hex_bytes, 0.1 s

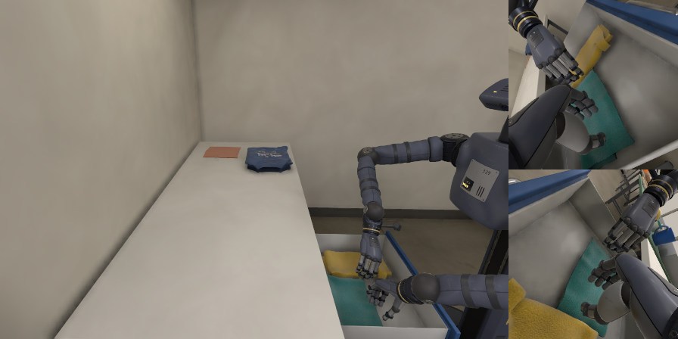R 412 745 835, -27 96 1, -4 0 -100, 36, tips 15 21 124, 21 72 126, 4 73 126, -12 73 122, -28 74 109. L 407 745 662, -28 96 1, -4 0 -100, 36, tips 15 -22 125, 21 -72 126, 4 -72 125, -13 -73 122, -28 -75 110. Base. Camera 1487, 0 38 93, 100 0 0

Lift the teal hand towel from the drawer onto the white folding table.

817803857800800800A0E8008008008008008008008008008008008008008008008197FE857800800800A10800800800800800800800800800800800800800800800800800800
